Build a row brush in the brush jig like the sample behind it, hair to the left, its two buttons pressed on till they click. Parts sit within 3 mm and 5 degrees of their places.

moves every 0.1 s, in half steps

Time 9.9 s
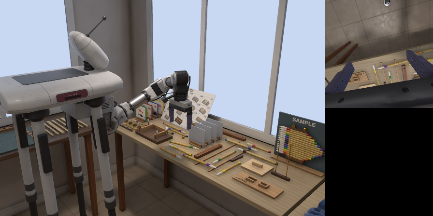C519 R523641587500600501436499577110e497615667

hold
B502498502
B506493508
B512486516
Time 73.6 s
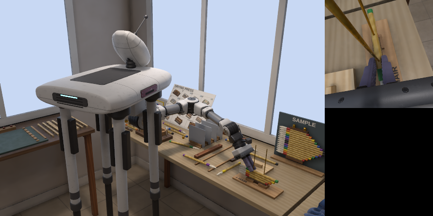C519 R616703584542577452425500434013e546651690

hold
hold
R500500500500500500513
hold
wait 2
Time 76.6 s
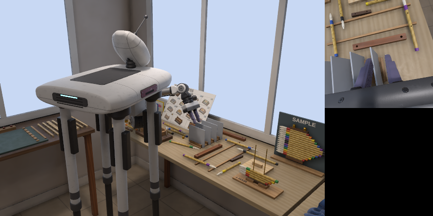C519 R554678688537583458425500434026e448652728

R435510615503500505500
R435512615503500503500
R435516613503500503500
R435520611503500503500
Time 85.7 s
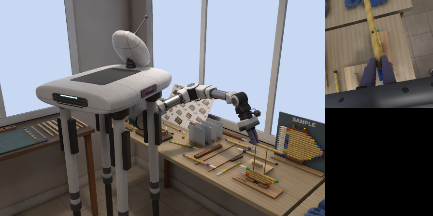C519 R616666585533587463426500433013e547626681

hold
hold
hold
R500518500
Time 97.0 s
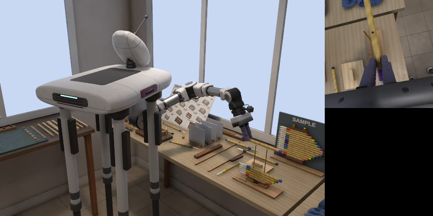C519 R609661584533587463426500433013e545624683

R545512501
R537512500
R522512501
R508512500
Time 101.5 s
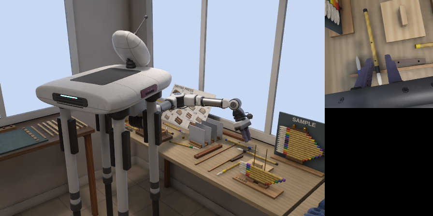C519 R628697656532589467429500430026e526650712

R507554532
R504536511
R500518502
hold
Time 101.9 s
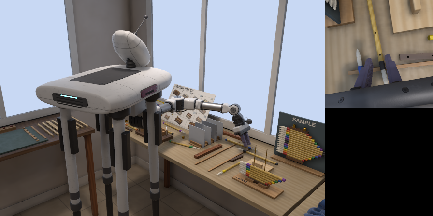C519 R630708662533589467429500429026e526655712

hold
hold
hold
R511514488498500498500
R518530481
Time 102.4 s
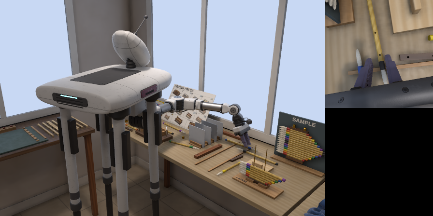C519 R630708661533588467429500429026e526655712

R514540483
R505538495
R500532500
R500526500
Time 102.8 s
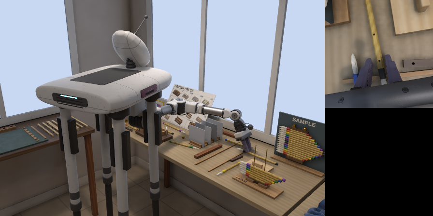C519 R632716659534588467429500429026e528659710

R500516500
R500510500
hold
hold
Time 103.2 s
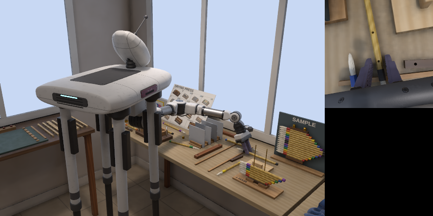C519 R632719659534588467429500429026e528660710

hold
R500500500500500500474
hold
hold
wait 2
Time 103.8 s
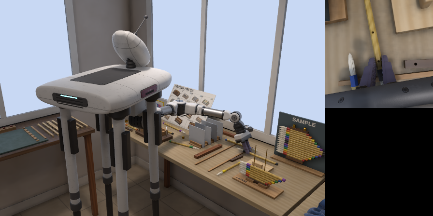C519 R632719659534588467429500429014e528660710

hold
R500490500
R498474498
R495448485
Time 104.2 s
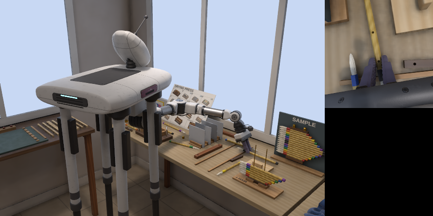C519 R632716659534588467429500429013e528659710

R489420465
R481400443498502500500
R476392429
R474392423498504500500
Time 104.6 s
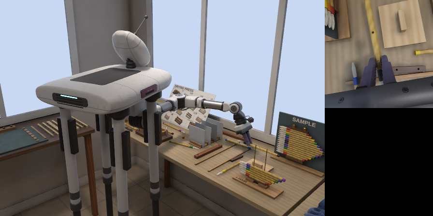C519 R629698649534588466429500430013e528649710

R474394419
R473400415e517450479
R470402410498502500500
R469408405498504498500
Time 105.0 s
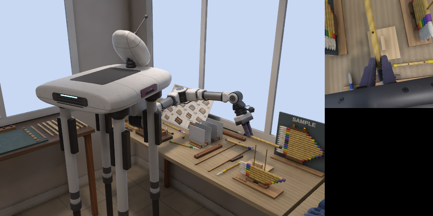C519 R623677632534587465428500431013e532638706

R468414401
R465424394
R463434388498502500500
R461448383
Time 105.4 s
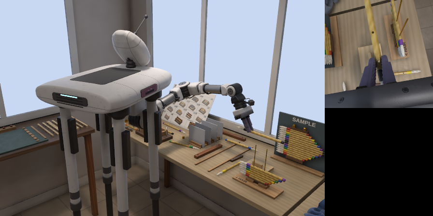C519 R616661611534587464427500432013e536627697

R460462379498502500500
R463482386
R467504403500502500500
R479520434
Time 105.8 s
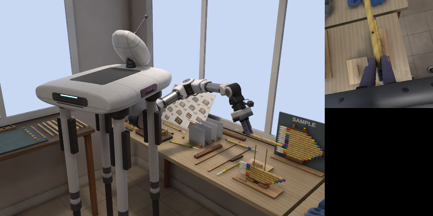C519 R609656588534587464426500432013e542620685

R490528469
R498524491
hold
hold
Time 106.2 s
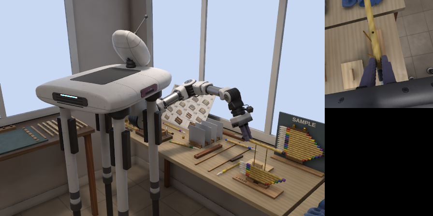C519 R607661584533587463426500433013e544621684

hold
R522504503498500500500
R542508503
R547512502498502500500
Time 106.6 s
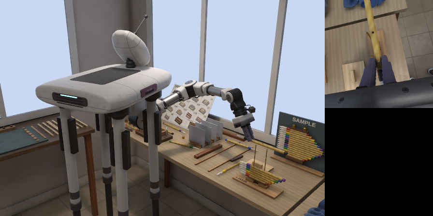C519 R611662584533587463426500433013e545622683

R537512500
R522512501
R510512502
R500512500
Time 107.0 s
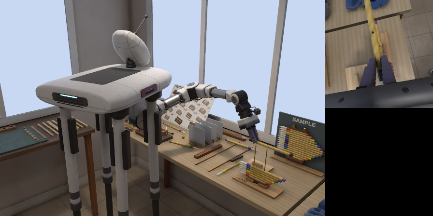C519 R617664584533586462425500433013e547625681

R498512500
R500512500
R500510500
R500506500
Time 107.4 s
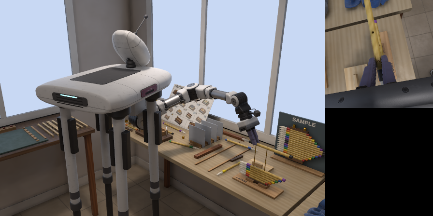C519 R616666584533586462425500433013e547626681

hold
hold
R500516500
R500536500
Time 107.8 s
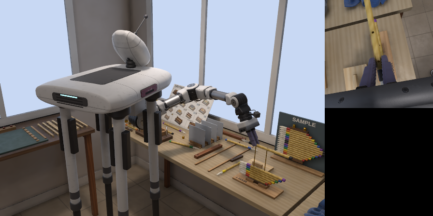C519 R616669584533586462425500433013e547626681

R500558500
R500570500
R500578500500500498500
R500578500
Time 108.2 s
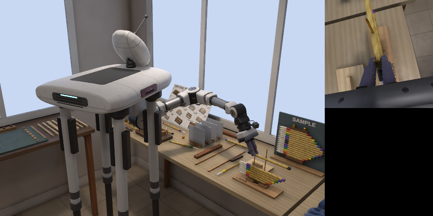C519 R616683584534586462425500434013e548632683

R500572500
R500562500
R500544500
R500526500
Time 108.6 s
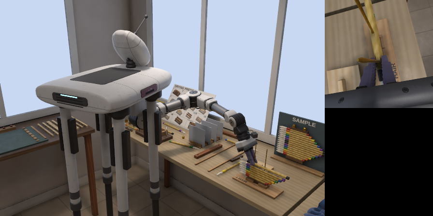C519 R616694584534586462425500434013e549638683

R498512500
hold
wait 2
R500498500500500500510
R500500500500500500509
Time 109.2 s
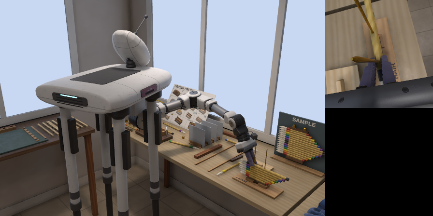C519 R616695584534586462425500434013e549638683

hold
R500500500
R497494505
R488484516
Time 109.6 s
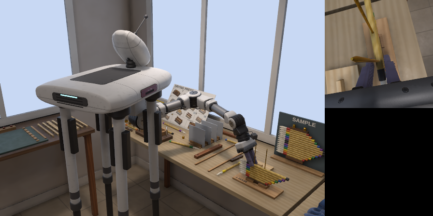C519 R616695584534586462425500434022e549638684

R471476539
R451470565
R436468589502500502500
R427472601503502505500
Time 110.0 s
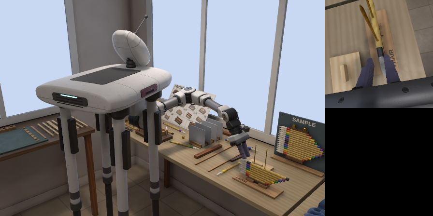C519 R607689596534586462425500433022e540634696

R424476607507502506500
R424480608509500508500
R423482610512500511500
R421484612514500513500
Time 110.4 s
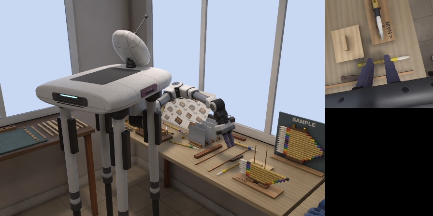C519 R592685618530589467425500434022e522631712

R421486612517500516500e410486550
R421488614519500518500
R421490614522502521500
R420492616524502521500
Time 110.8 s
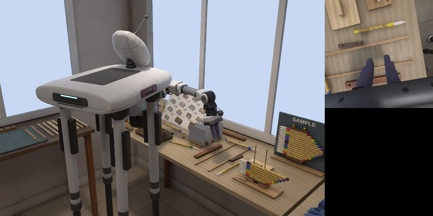C519 R576682641520596478425500434022e504627721

R418494615524500521500
R418496615522500521500
R420498616520500521500
R422500616519500518500
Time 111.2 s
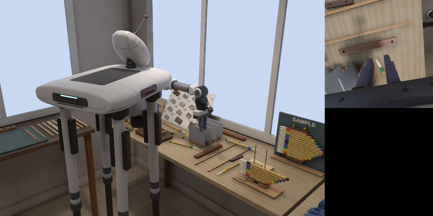C519 R559681665506600493425500434022e485623725

R422504616516500514500
R421506614509500508500
R423510612
R425512611498500500500
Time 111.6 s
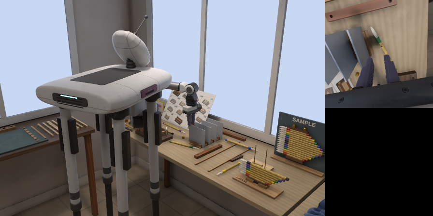C519 R544682688501600500425500434022e462626726

R428516607493500494500
R428518607490500492500
R428520605486500489500
R429522603484500486500
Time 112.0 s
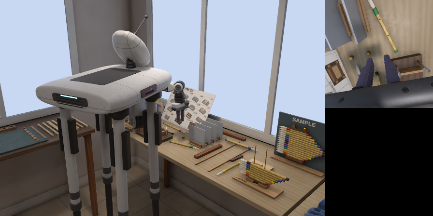C519 R529685710506599492425500434022e436637723

R429524603485500485500
R429526603485500485500
R431528604486500487500
R431530602488500489500
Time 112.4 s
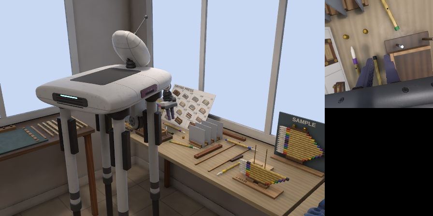C519 R515691731517597481425500434022e420651715

R431532602490500492500
R429534603491500492500
R431536604495500495500
R431540602
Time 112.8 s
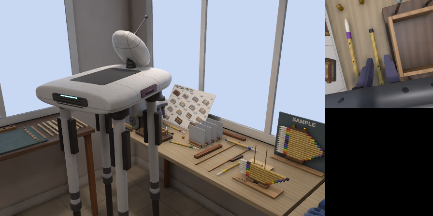C519 R500698752523594474425500434022e417658713

R439542593
R448544579
R466542554
R484536527
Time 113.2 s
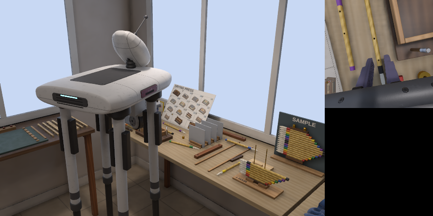C519 R490706767523594474425500434022e419660714

R496524509
hold
R502502500
hold
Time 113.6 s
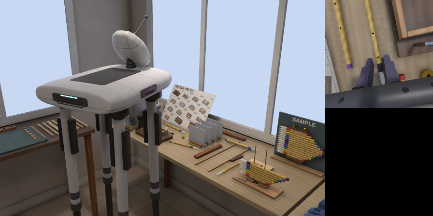C519 R489710769522594474425500434022e419662714

hold
R501514504500502500500
R502526509500504500500
R502536509
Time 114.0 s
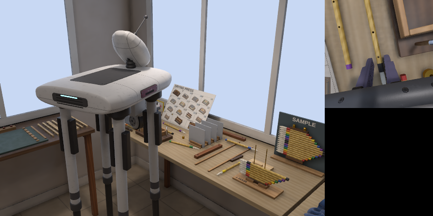C519 R489713770522594474424500435022e420663714

R501536504
R500532500
R500526500
R500518500
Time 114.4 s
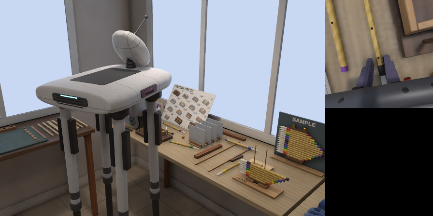C519 R489718770522594474424500435022e421666714

R500510500
hold
hold
R500500500
hold
R500500500500500500478
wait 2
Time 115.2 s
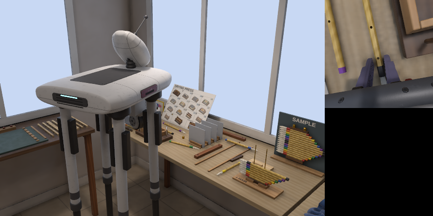C519 R489720770522594474424500435022e421666714

hold
hold
hold
R500498500
